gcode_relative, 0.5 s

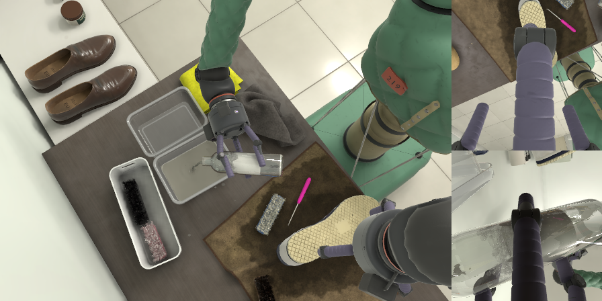R 579 -70 892, 29 96 5, -87 28 -40, 66. L 547 157 1107, 0 0 -100, 0 -100 0, 102. Camera 722 55 1706, -16 -22 -96, -82 57 0

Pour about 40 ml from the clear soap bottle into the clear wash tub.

T1 G91 G1 X0.2 Y-1.1 Z1.1 A1.1 B1.6 C0.1 S52.4
